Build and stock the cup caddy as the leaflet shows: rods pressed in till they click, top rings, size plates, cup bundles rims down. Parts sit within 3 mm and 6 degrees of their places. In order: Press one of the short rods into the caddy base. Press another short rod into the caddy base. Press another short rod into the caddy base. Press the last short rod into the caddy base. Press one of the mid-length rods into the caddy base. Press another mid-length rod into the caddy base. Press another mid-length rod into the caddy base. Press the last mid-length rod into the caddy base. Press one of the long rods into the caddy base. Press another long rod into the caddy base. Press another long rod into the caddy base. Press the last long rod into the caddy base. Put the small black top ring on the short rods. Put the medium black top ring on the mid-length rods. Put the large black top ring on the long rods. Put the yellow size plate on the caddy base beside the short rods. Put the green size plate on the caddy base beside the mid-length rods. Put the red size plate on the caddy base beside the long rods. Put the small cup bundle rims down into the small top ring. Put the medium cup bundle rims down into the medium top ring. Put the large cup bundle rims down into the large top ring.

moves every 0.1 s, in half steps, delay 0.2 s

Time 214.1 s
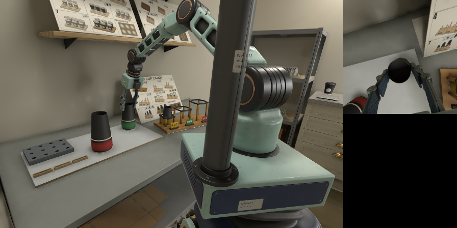C519 R441574496477595522569500572060e516471427

R522446521500502500500
R543442539500506500500
R564448556500508500500
R571452560500506500500
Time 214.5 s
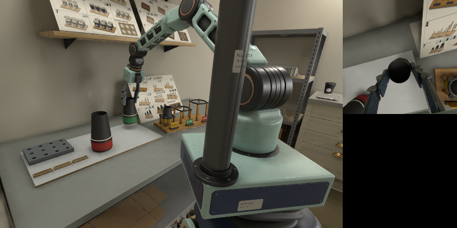C519 R446563500478595523571500570060e520467426

R575458562500506500500
R577460564500508500500
R578462563500508500500
R583462559499506498500
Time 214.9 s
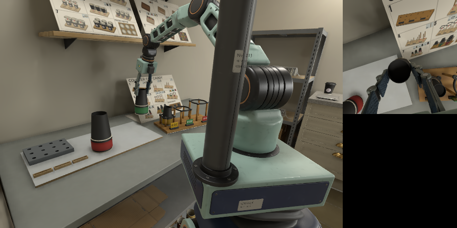C519 R462553514479595524575500567060e528467429

R586464551499506498500
R591464547502508499500
R596470537503508500500
R600478526500508500500
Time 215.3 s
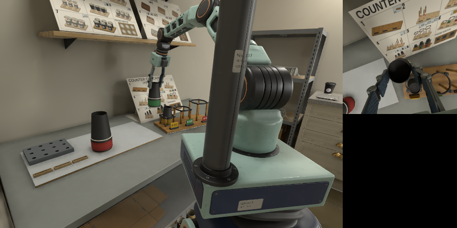C519 R481545526481595524578500563060e536468432

R604488512500508500500
R607498500500506500500e562474484
R602506485502506499500e562468477
R591512479500508497500
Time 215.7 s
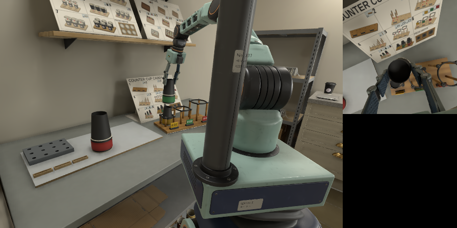C519 R504543529481595526581500558060e548463430

R567512478499506498500
R543510483
R522506492
hold
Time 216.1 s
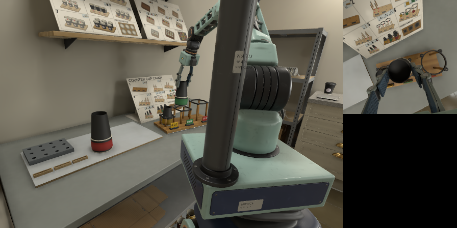C519 R519545525483595527583499555060e557458425

R500500500
hold
R500502500
R500514500500502500500
R502526499
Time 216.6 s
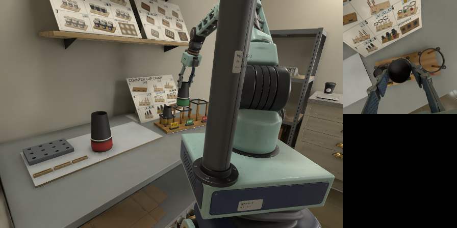C519 R520545525483595526583499555060e557458425

R502532499
R502536499
R500542500
R500550500
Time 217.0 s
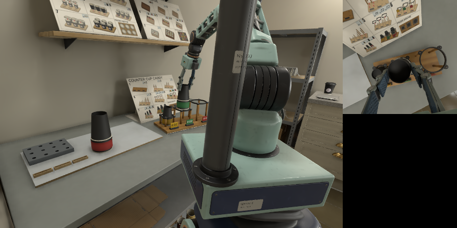C519 R520551525484595526584499555060e557459426

R500558500
R500562500
R499552498
R499536498
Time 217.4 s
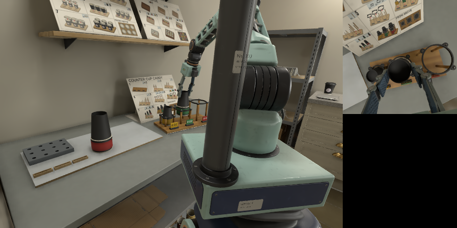C519 R520562525484595526584499555060e557463430

R500516500
hold
hold
hold
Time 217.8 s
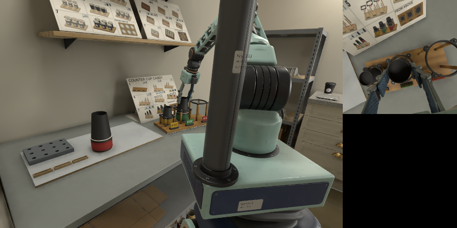C519 R520569525484595526584499555060e557465431

R500504500
R500508500
R500510500
R500508500
R500506500
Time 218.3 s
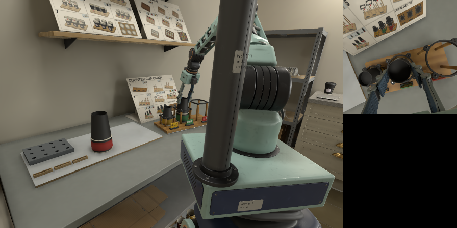C519 R520570525483595526584499555060e557466432

hold
hold
R500502500500500500524
hold
hold
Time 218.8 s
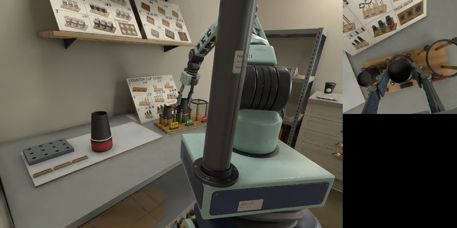C519 R520571525483595526584500555060e557466432

hold
hold
hold
R505492496
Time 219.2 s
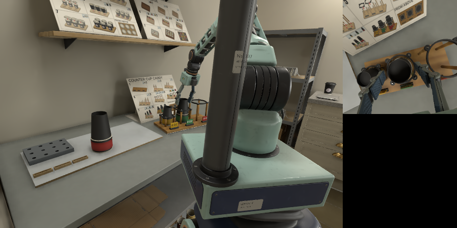C519 R520571525483595526584500555084e557466432

R511478485
R507464468
R492456447501500502500
R469458432501502502500
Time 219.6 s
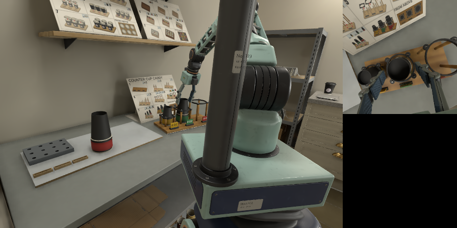C519 R522568523483595527584499555084e558461428

R450470427
R432484431500500500506
R424492433501500502500
R422496435
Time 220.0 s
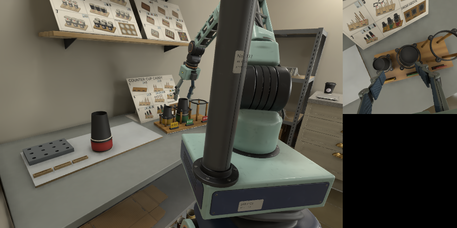C519 R514561508483594528584499554084e554450417

R421496436
R419498437500500500500
R419498437501500502500
R419498437501500502500
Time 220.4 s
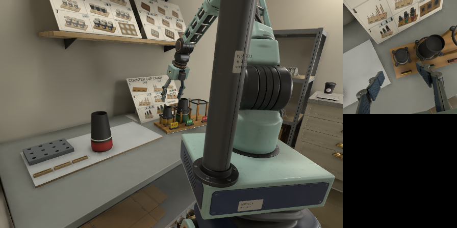C519 R497559494482594529584499554090e545445409

R422498437501502502500
R421496436
R421496433501500502500
R421496433
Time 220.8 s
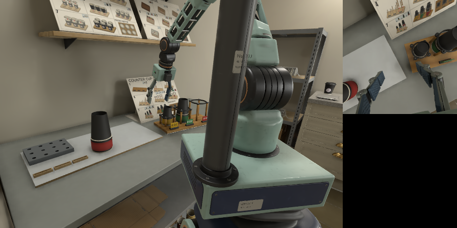C519 R479559480481593531585500553090e536442402

R423496436501500502500
R425496435
R425494432501500502500
R427492431503502500500
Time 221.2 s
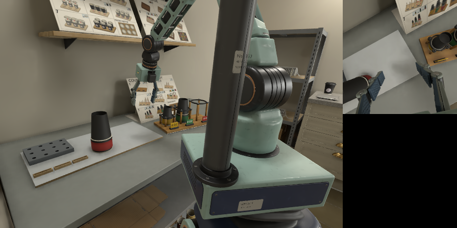C519 R462558465480593532585500553090e527440395

R427492431e468500474
R427492431501500502500
R428492430
R431492430501500502500
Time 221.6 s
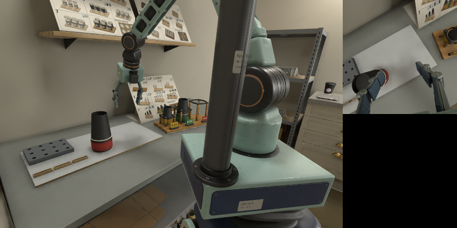C519 R446556450480592533585500552090e520440389

R437492433
R447494445501500502500
R461496460501500502500
R478496477
